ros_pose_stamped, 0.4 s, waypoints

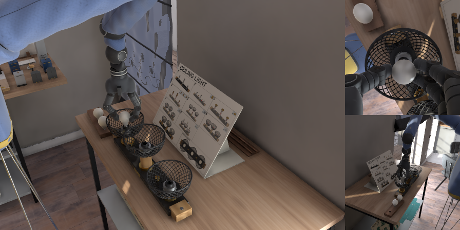R 560 -52 156, 0 0 -100, 89 -46 0, 36, tips 0 -29 176, 15 29 178, -15 29 178. Base. Camera 179 -1085 877, 42 72 -55, 86 -51 -2
pose: {position: {x: 0.5601, y: -0.0524, z: 0.1565}, orientation: {x: -0.854, y: -0.520, z: -0.003, w: 0.001}}
gripper: {position: 0.0361}
thumb: {thumb_x: 0.0000, thumb_y: -0.0294, thumb_z: 0.1765}
index: {index_x: 0.0152, index_y: 0.0292, index_z: 0.1782}
middle: {middle_x: -0.0152, middle_y: 0.0293, middle_z: 0.1782}
base: {forward: 0.0000, left: 0.0000, turn_left: 0.000}

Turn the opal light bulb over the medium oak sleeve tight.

pose: {position: {x: 0.5616, y: -0.0517, z: 0.1566}, orientation: {x: -0.986, y: -0.165, z: -0.002, w: 0.002}}
gripper: {position: 0.0205}
thumb: {thumb_x: 0.0000, thumb_y: -0.0210, thumb_z: 0.1735}
index: {index_x: 0.0152, index_y: 0.0227, index_z: 0.1762}
middle: {middle_x: -0.0152, middle_y: 0.0211, middle_z: 0.1762}
